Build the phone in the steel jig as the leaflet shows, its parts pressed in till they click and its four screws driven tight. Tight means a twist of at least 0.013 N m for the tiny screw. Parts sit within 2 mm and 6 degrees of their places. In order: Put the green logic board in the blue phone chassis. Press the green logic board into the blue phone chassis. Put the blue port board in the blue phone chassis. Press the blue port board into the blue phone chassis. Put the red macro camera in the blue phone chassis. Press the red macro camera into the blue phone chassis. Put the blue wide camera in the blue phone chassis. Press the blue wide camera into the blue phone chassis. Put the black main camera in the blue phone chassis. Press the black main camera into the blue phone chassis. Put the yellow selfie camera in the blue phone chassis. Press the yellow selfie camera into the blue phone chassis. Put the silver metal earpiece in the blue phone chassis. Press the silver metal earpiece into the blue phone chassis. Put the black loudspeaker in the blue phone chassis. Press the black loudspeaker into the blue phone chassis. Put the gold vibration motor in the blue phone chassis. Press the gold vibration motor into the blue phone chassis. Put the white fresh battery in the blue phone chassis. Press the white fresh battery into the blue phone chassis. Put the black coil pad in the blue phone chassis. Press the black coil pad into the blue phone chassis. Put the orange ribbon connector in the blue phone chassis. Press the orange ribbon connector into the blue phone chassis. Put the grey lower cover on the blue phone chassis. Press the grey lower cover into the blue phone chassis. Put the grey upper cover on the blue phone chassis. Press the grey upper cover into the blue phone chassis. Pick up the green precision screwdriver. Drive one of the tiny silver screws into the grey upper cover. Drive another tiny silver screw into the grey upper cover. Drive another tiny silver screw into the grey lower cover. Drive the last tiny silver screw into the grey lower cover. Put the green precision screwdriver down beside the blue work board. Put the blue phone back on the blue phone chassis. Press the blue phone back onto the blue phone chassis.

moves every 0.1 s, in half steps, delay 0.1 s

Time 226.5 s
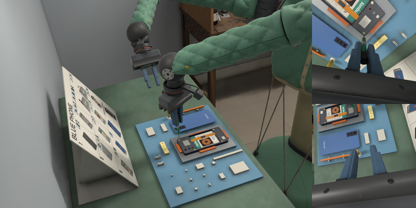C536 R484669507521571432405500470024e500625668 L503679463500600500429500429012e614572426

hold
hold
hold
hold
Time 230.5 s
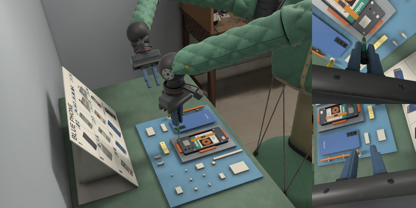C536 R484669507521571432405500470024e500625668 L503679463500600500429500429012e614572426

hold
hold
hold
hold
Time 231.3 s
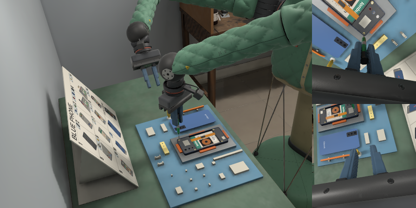C536 R484669507521571432405500470024e500625668 L503679463500600500429500429012e614572426

hold
hold
hold
hold
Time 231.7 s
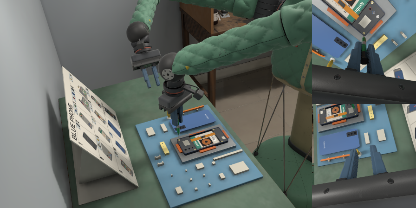C536 R484669507521571432405500470024e500625668 L503679463500600500429500429012e614572426

hold
hold
hold
L503498500
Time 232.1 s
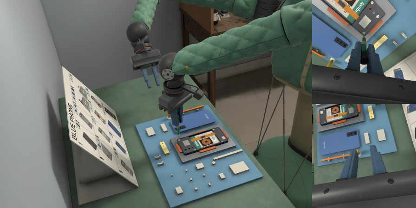C536 R484669507521571432405500470024e500625668 L503679463500600500429500429012e614572426

hold
hold
hold
hold
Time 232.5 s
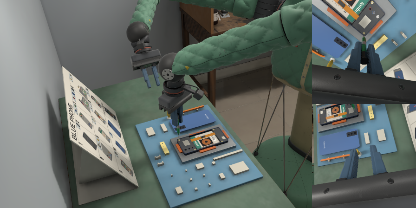C536 R484669507521571432405500470024e500625668 L503679463500600500429500429012e614572426

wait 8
L504498498
hold
hold
L503498500
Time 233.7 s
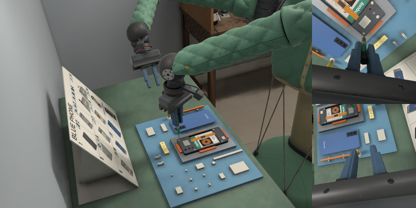C536 R484669507521571432405500470024e500625668 L503679463500600500429500429012e614572426

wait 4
L503498500
hold
hold
hold
L503500500
L504502501500504500500
L506502499500520500500
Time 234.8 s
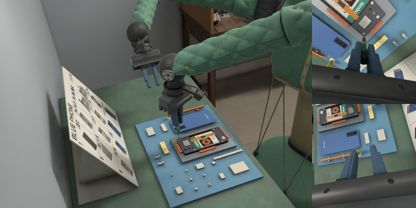C536 R484669507521571432405500470024e500625668 L503680463500600500429500429012e613572426

L504502498500540500500e486530486
L504502498500570500500
L503502500501594498500e489554469
L503502500501606498500
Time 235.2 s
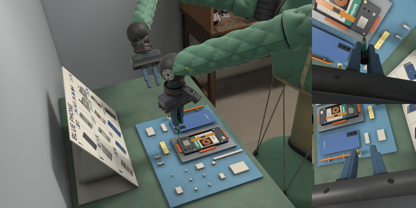C536 R484669507521571432405500470024e500625667 L503680463500600499411500454012e614576423

L503502500500608500500e488556470
L503502500502608501500e490552474
L503502500501608498500
L503502500501608498500e487556477
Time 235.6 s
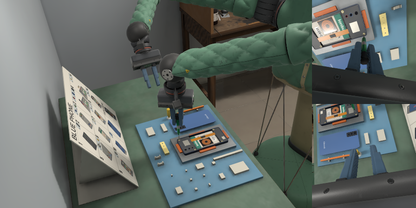C536 R484669507521571432405500470024e500625668 L503680463500600500405500532012e615585416

L503502500500606500500
L503502500500608500500e488548483
L504502498500608500500e488544486
L503502500500608500500
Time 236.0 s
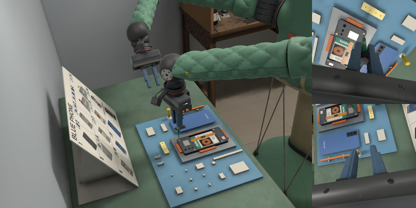C536 R484669507521571432405500470024e500625668 L503680463500600500458500591012e615593411

L503502500501606498500e486546489
L504500498501606498500
L504502498500606500500e489538491
L504500501500610500500
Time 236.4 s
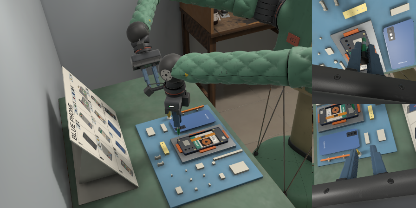C536 R484669507521571432405500470024e500625668 L503680463500600500536500593012e615601407

L504500501500610500500e488540493
L503500500500606500500e485536496
L503502500500608500500e484536498
L503502500500608500500
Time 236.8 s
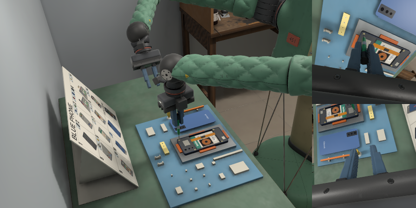C536 R484669507521571432405500470024e500625668 L503680463500600500593500537012e615606405

L503500500500610500500e487536497
L504500498500608500500
L503502500500608500500e488530499
L503500500500608500500
